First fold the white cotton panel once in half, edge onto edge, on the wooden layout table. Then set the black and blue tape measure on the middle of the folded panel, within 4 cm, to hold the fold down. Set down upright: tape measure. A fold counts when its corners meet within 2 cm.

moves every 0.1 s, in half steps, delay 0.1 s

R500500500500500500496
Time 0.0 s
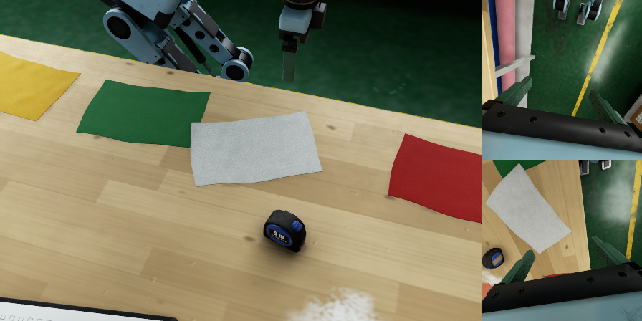C551 R525660444500600500529500596110e448601435 L561643539500600500529500596110e571595616

R502502496500504500500
R503508493500512500487
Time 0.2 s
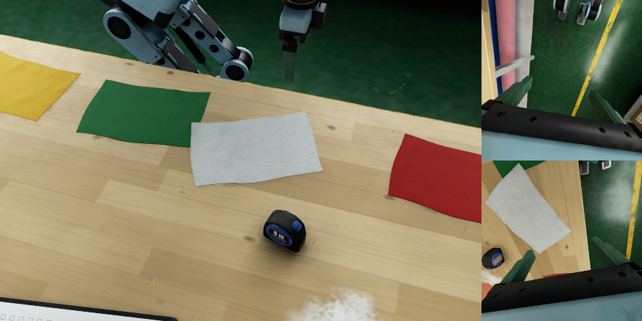C551 R525660444500600500530500595106e448601434 L561643539500600500529500596110e571595616

R506516485500522500500
R509522478500534500486
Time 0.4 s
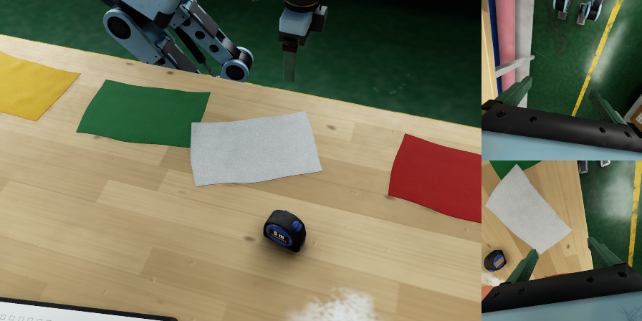C551 R525661443500600500535500594096e449601434 L561643539500600500529500596110e571595616

R511530472500546500500
R514536467500554500486
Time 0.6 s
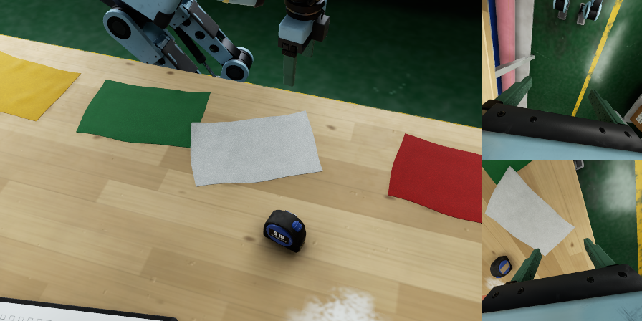C551 R527665439500600500553500585082e450600434 L561643539500600500529500596110e571595616

R514542465500558500500
R515546467498560499486
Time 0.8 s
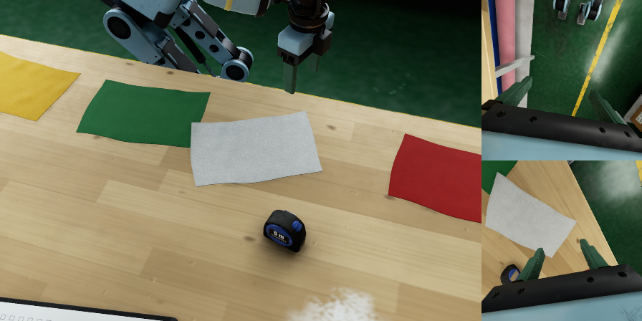C551 R528668436500600501566500575069e451600434 L561643539500600500529500596110e571595616

R515548469498560499500
R511550472500560500490
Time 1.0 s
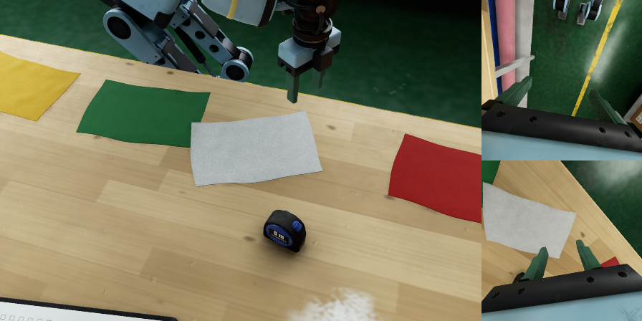C551 R529673433500600500582500558055e454600434 L561643539500600500529500596110e571595616

R510552476501554498500
R508552481499546497497
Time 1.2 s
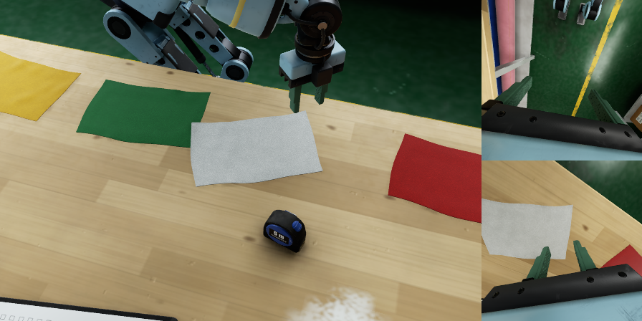C551 R531679430499600500592500538045e457600434 L561643539500600500529500596110e571595616

R505544487498536499500
R504532491500524500500
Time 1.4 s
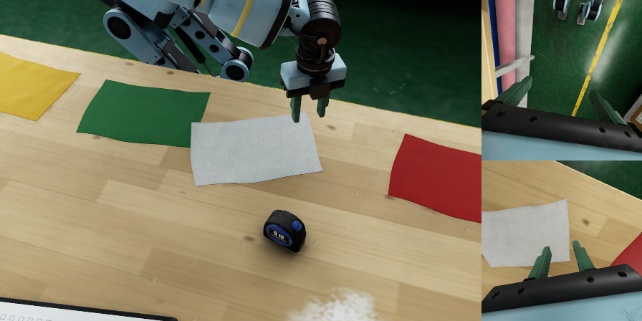C551 R531685428500600500597500523042e459601434 L561643539500600500529500596110e571595616

R504518495500512500500
R501508498
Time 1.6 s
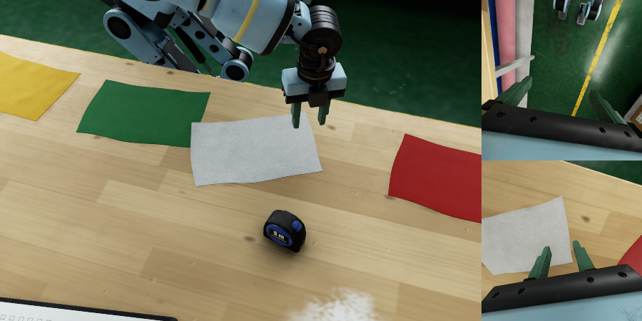C551 R532688427500600500599500515042e461601434 L561643539500600500529500596110e571595616

hold
hold
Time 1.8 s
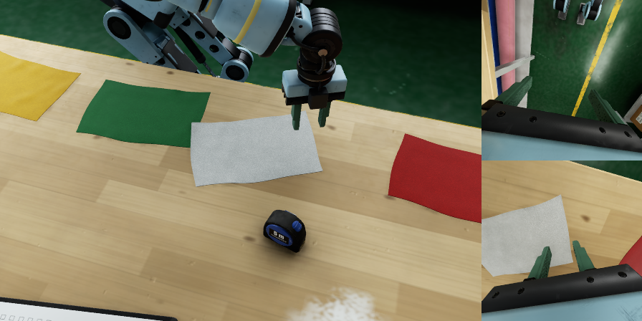C551 R532688427500600500599500515042e462602434 L561643539500600500529500596110e571595616

R500500500
R502512501
R501524503
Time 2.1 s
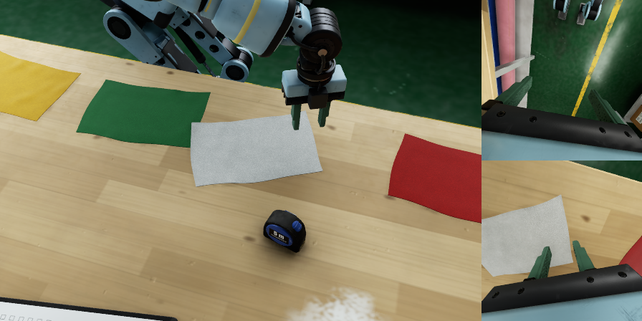C551 R532688427500600500599500515042e462602434 L561643539500600500529500596110e571595616

R501540503500502500500
R501552503
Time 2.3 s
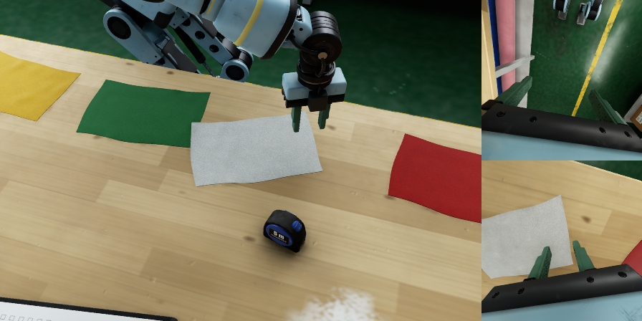C551 R532691427500600500599500515042e463602433 L561643539500600500529500596110e571595616

R499550502
R499538502
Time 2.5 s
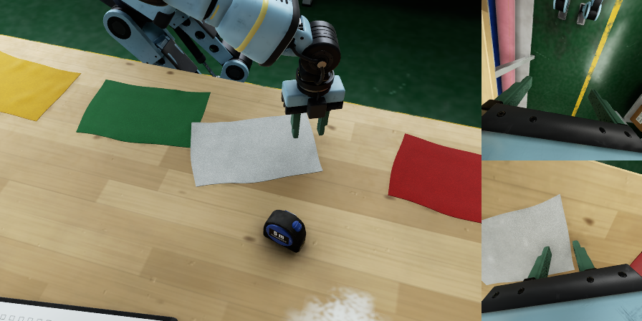C551 R532696428500600500599500514042e465604433 L561643539500600500529500596110e571595616

R500526500
R500516500
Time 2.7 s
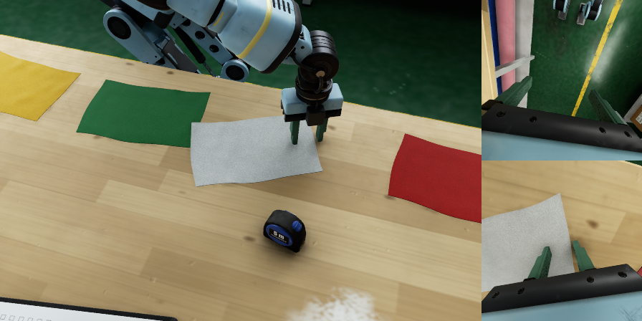C551 R532701428500600500599500514042e467605433 L561643539500600500529500596110e571595616

hold
R498516499
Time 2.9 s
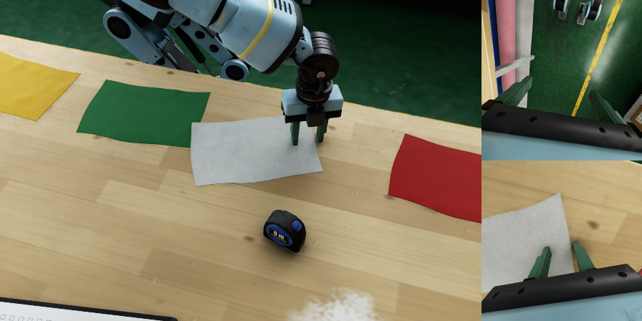C551 R532701428500600500599500514043e467605433 L561643540501600500529500596110e571595616

R498516499501500498500
hold
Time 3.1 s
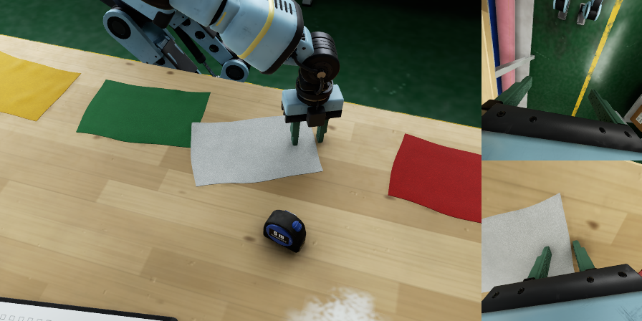C551 R532701428499600500599501514043e468605433 L561643540500600500529500596110e571595616

R498516499501500498489
R494510500
R490506498501500498480
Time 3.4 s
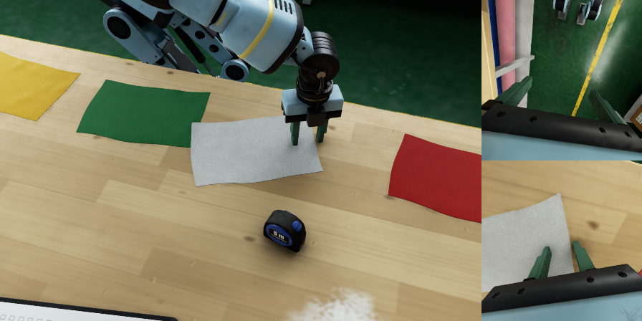C551 R532701428499600500599501514041e468605433 L561643540500600500529500596110e571595616

R488506497
R488506497501500498490
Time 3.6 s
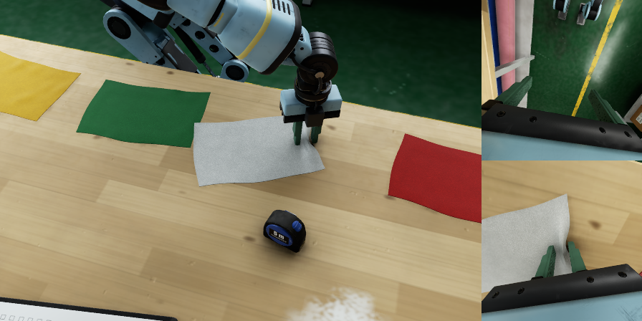C551 R531701428499600500599501514021e465605433 L561643539500600500529500596110e571595616

R486506498
R488506497501500498494
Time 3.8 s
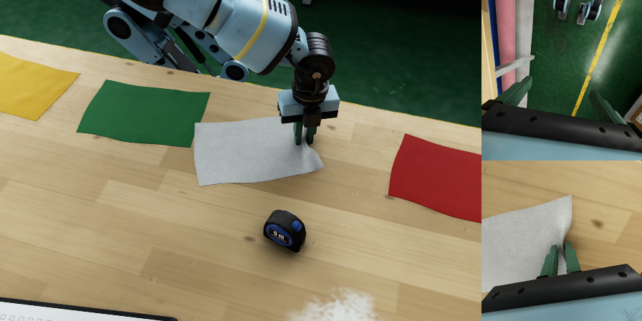C551 R530701428500600500599500514011e464606432 L561643539500600500529500596110e571595616

R486506497500500500494
R486506498
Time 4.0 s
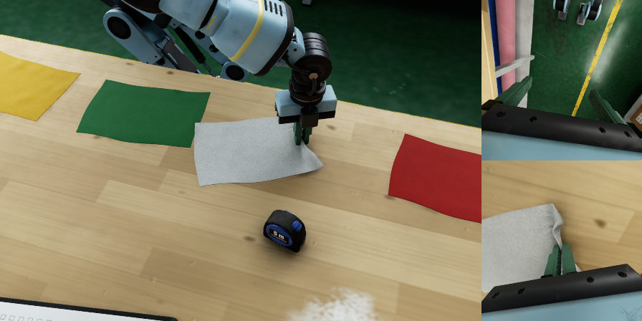C551 R529701427500600500599500514003e463606432 L561643539500600500529500596110e571595616

hold
R494504500
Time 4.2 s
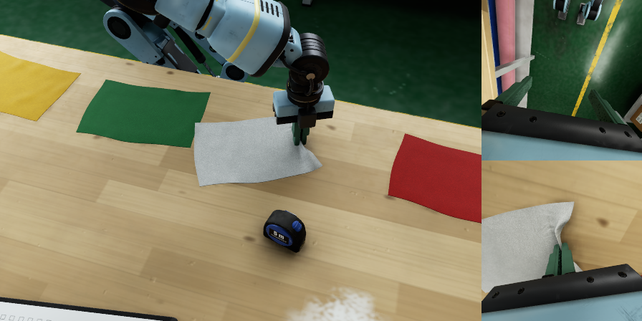C551 R527701427501600500599499514003e461607432 L561643539500600500529500596110e571595616

R490494498
R486482498
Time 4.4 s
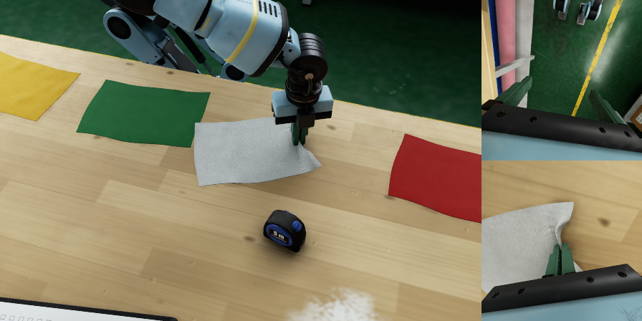C551 R527701427500600500599500514003e460607432 L561643539500600500529500596110e571595616

R484462498
R479450498
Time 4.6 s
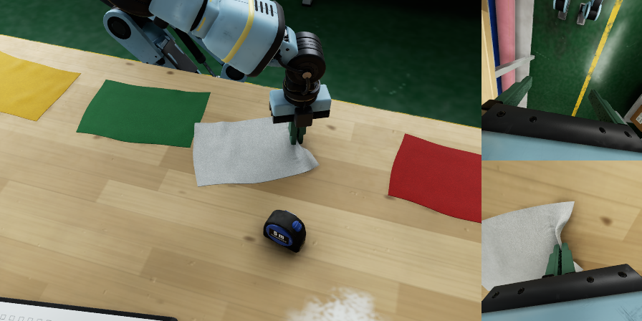C551 R526699427500600500599500514003e458607432 L561643539500600500529500596110e571595616

R481456499
R486470498
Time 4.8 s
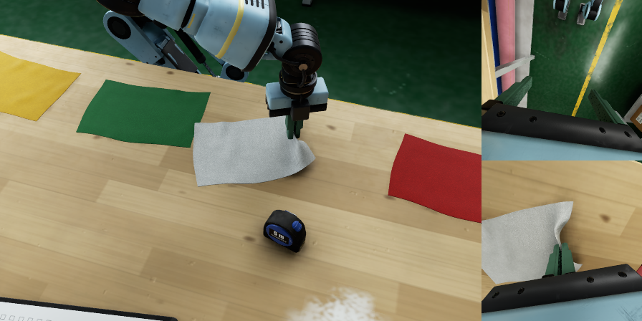C551 R523692427501600500599500515003e451607432 L561643539500600500529500596110e571595616

R492486499
R498494499
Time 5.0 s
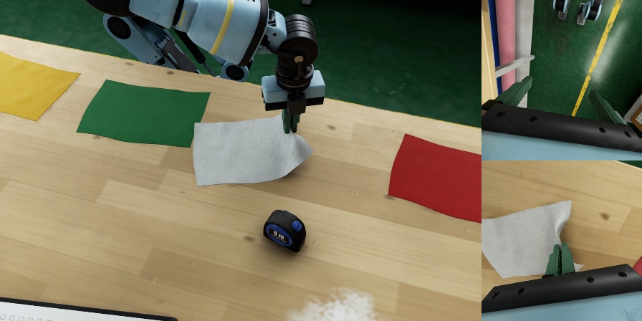C551 R522690427500600500599500515003e450607432 L561643539500600500529500596110e571595616

hold
hold
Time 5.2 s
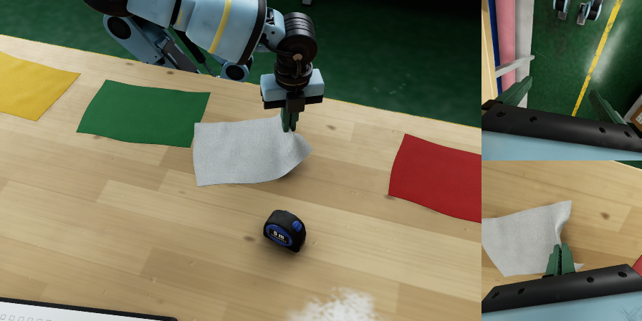C551 R522689427500600500599500515003e450607432 L561643539500600500529500596110e571595616

hold
R492490499500502500500
R482480497e477498504
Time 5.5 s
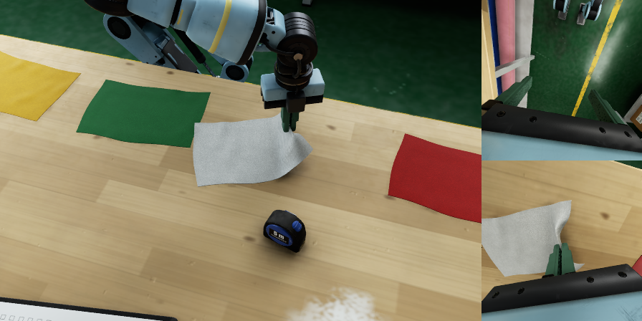C551 R522689427500600500599500515003e450607432 L561643539500600500529500596110e571595616

R467468495e467476512
R455460494500502500500e459458520
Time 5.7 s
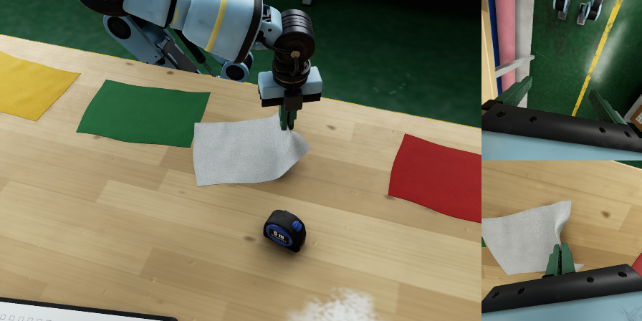C551 R520687426500600500599500514003e447607433 L561643539500600500529500596110e571595616

R440460493e449446529
R428468492500502500500e446440536
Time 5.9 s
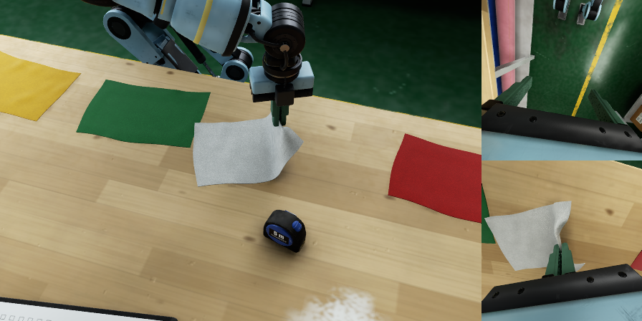C551 R515683426500600500599500513003e443603435 L561643539500600500529500596110e571595616

R420486489501502498500
R420504489500502494500
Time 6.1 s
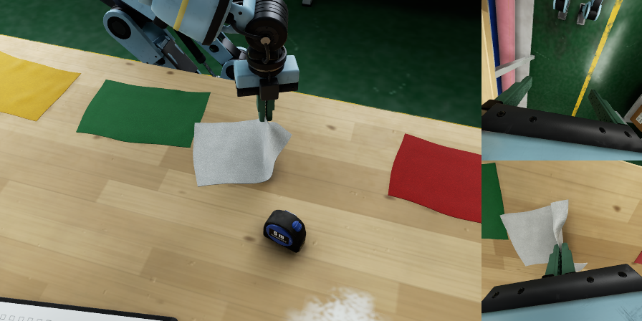C551 R508679425501600500599499513003e437596439 L561643539500600500529500596110e571595616

R428520490502502486500
R438530492503502477500
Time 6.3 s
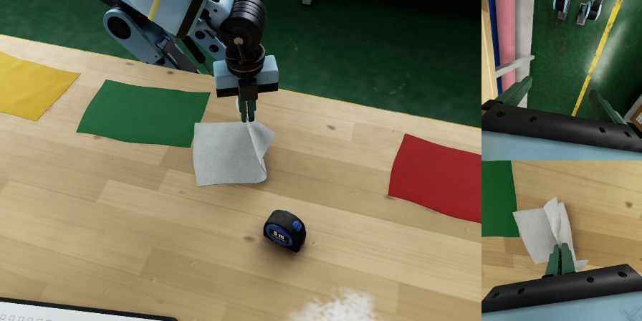C551 R499680424503600500599497512003e430591443 L561643539500600500529500596110e571595616

R451536493504502469500
R461536495504500463500
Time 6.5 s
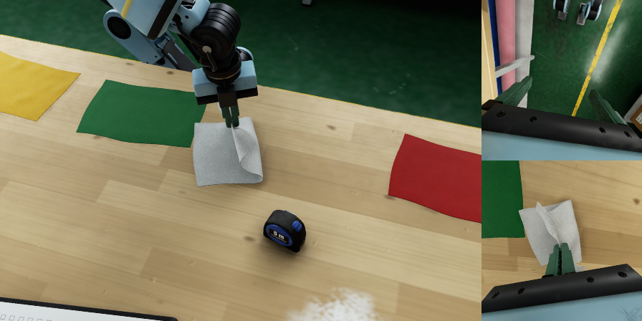C551 R492683423512599501599488511003e424590448 L561643539500600500529500596110e571595616

R469534496506500459500
R474530496506500459500
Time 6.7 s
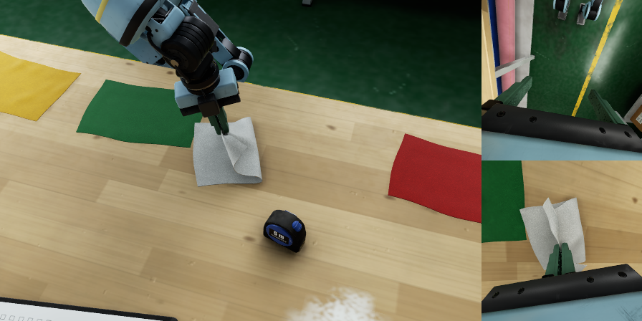C551 R488686422526596503596474511003e416591451 L561643539500600500529500596110e571595616

R479528498504500458500
R484524498504500458500
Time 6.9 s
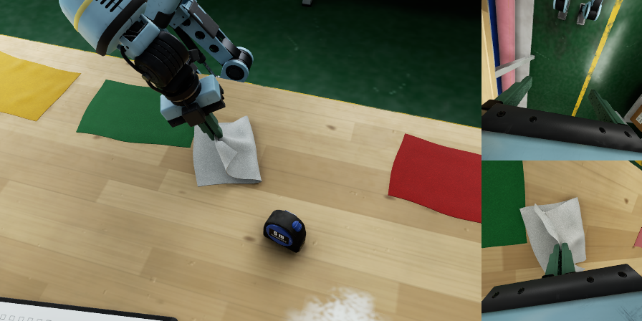C551 R486690422541591505590458510003e409597454 L561643539500600500529500596110e571595616

R487520499504500458500
R491518501504500463500
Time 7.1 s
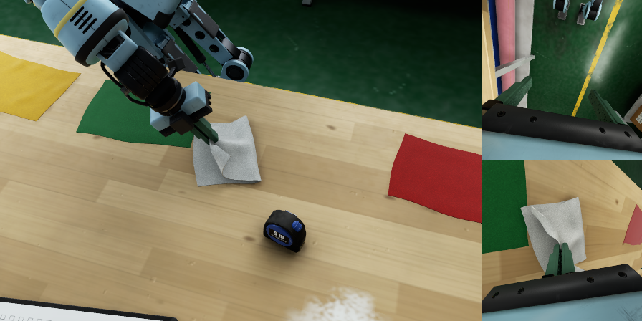C551 R484692421555583506583444509003e401605457 L561643539500600500529500596110e571595616

R493514501503500471500
R496510500502500479521
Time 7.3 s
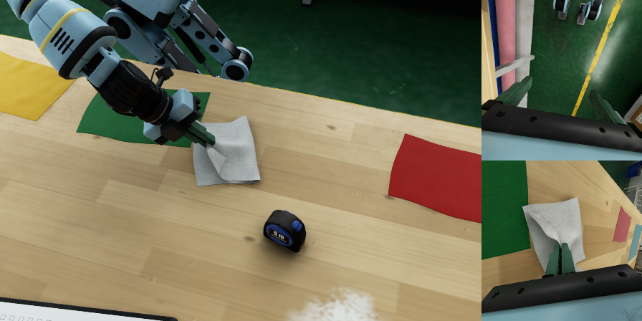C551 R483694421567574507574433507003e395614461 L561643539500600500529500596110e571595616

R497506501501500487500
hold
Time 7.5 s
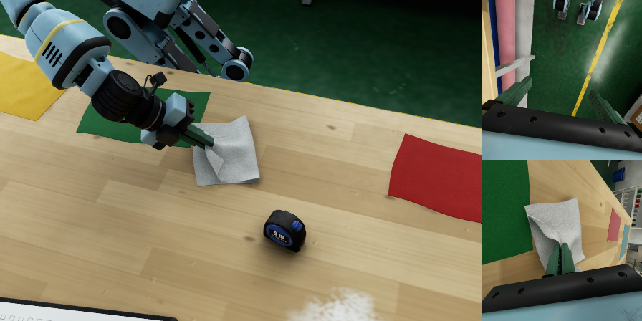C551 R482695421573568507568427507004e392621463 L561643539500600500529500596110e571595616

R500500500
hold
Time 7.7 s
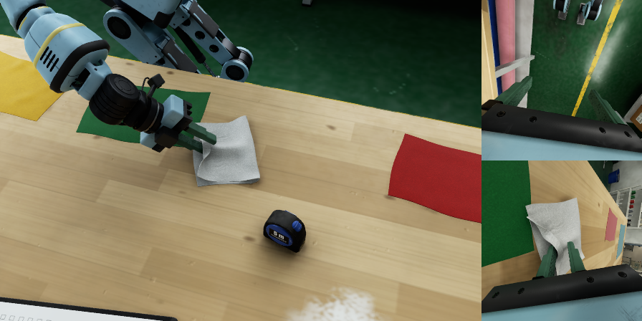C551 R482695422574566507566425507024e392622464 L561643539500600500529500596110e571595616

R500502500499500508500
R498504499499500519500
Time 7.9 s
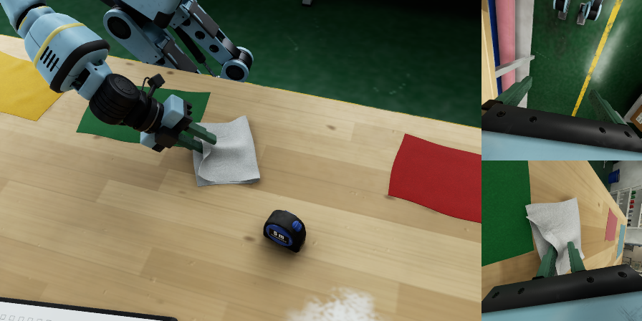C551 R482695421574567507566425507024e392622464 L561643539500600500529500596110e571595616

R496506498498500532500e530442473
R494508498496500542500
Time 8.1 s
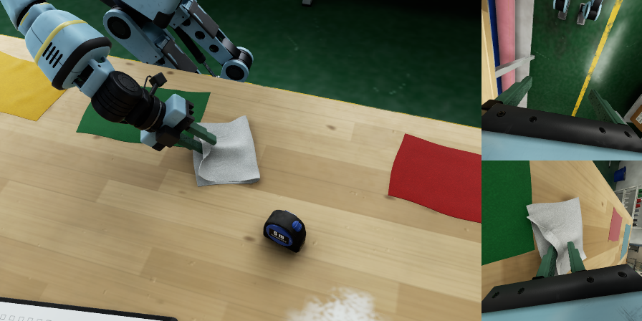C551 R482696421570571507571430507024e394618462 L561643539500600500529500596110e571595616

R492508499496500548500
R492508499495500550500
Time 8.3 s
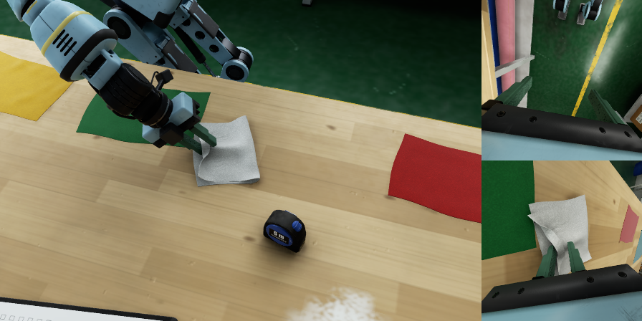C551 R481697421558581506581442508024e398610458 L561643539500600500529500596110e571595616

R494508500495500550500
R490508498496500548500
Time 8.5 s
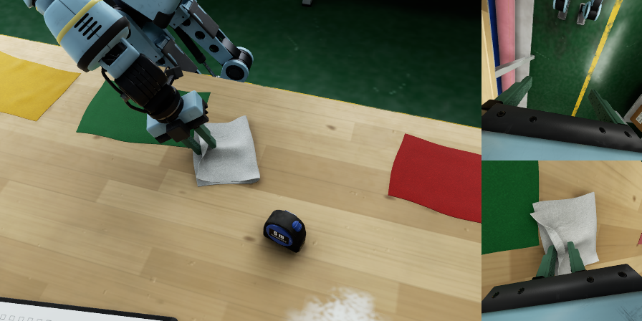C551 R480698421538593504592462510024e411597452 L561643539500600500529500596110e571595616

R476506496495500543500
R459502494495502539508
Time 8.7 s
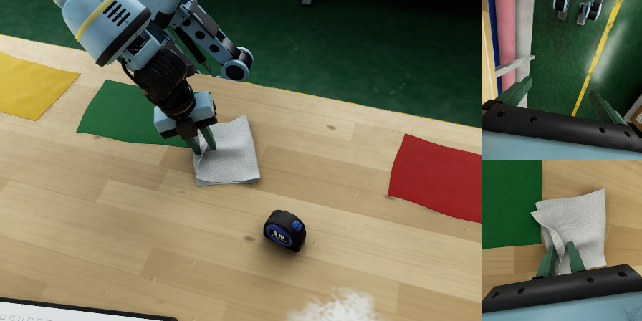C551 R479698421525597503596475510024e415595450 L561643539500600500529500596110e571595616

R457482493496502531500
R463458496498500521533
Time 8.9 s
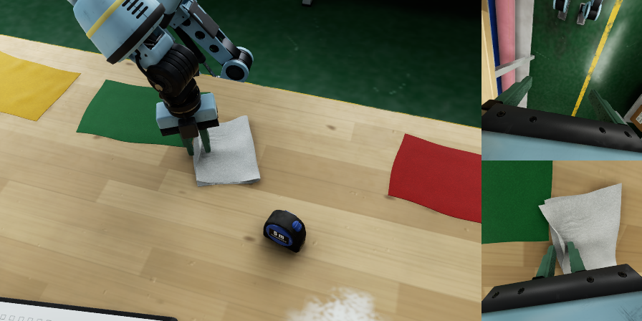C551 R475699420510599501599490510024e420592448 L561643539500600500529500596110e571595616

R481432499
R501410503501500503524
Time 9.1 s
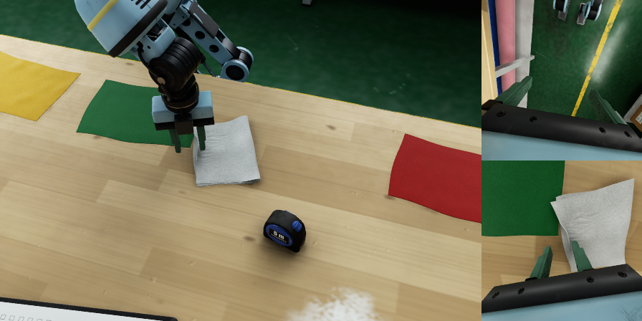C551 R470693420501600500599499510053e420586452 L561643539500600500529500596110e571595616

R510414502
R512436503
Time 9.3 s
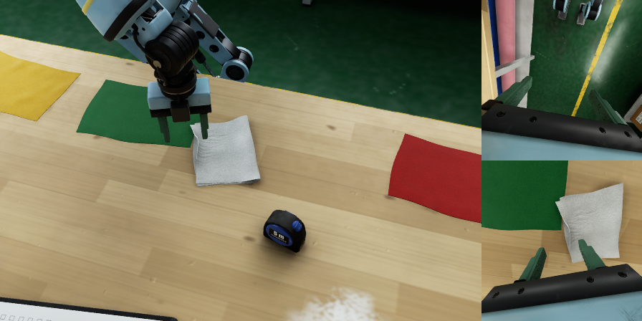C551 R471685420500600500599500510069e419584454 L561643539500600500529500596110e571595616

R508466501
R502488501500500500500
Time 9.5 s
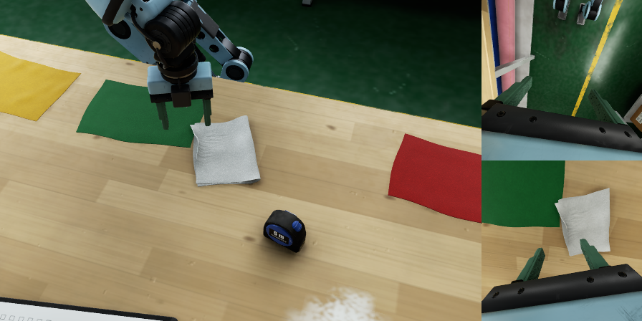C551 R472677420500600500599500510069e417582457 L561643539500600500529500596110e571595616

R500498500
hold
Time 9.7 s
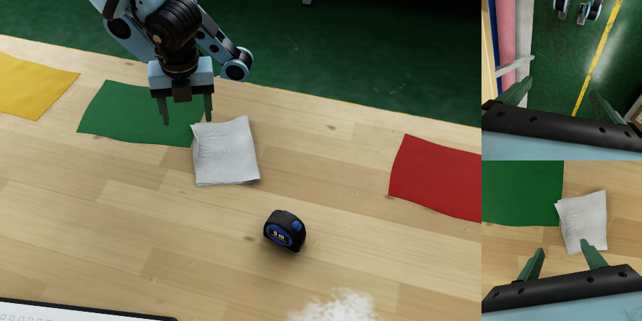C551 R472676420500600500599500510069e417581458 L561643539500600500529500596110e571595616

hold
R507500492498496499500
R516500483496490498500
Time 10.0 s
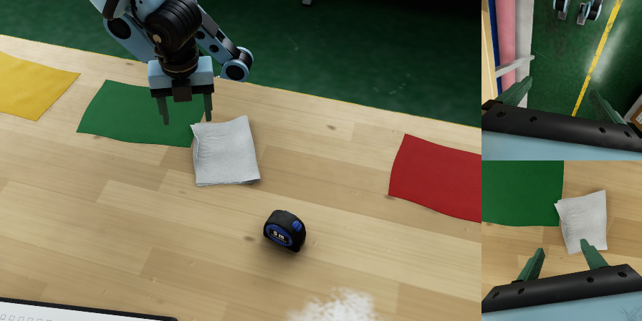C551 R472676420500600500599500510069e417581458 L561643539500600500529500596110e571595616

R531498465494480498500
R545496449493470495500e513536464
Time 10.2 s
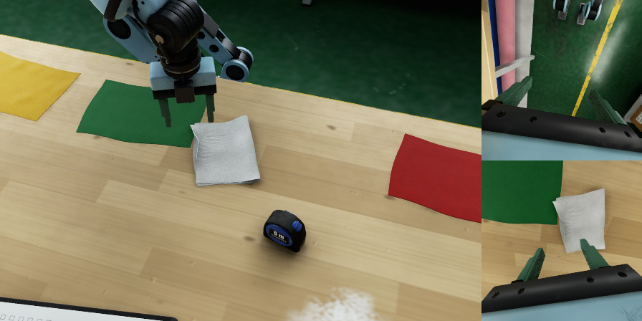C551 R474676418501600499599499514069e418582456 L561643539500600500529500596110e571595616

R562496432490460494500
R575496418488450493500
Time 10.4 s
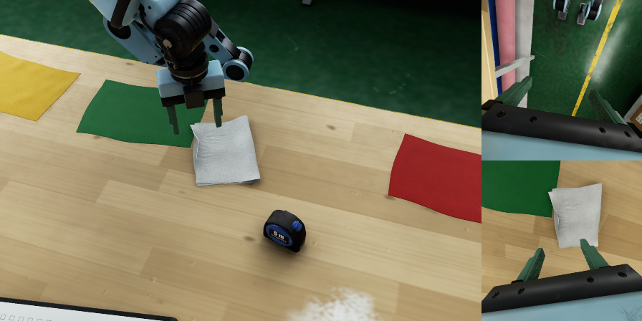C551 R481675411503600496596498528069e421589450 L561643539500600500529500596110e571594616

R583498413486446492500
R584500411485446489500
